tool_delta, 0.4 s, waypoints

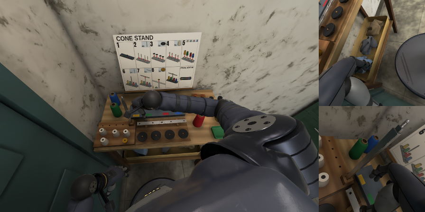R -104 540 370, 0 100 0, -63 0 78, 66, tips 15 6 124, 24 87 125, 6 87 125, -10 40 66, -21 39 59. L -199 683 56, -14 96 -24, -58 -28 -77, 96, tips 15 12 123, 21 -106 124, 4 -106 125, -13 -107 122, -28 -104 102. Base. Head -33 52. Camera 661, 0 79 61, 100 0 0

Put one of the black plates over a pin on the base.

R550424562501500509500t500500500i500500500m500500500r500500500l500500500 L500500500 B500500500 E501500
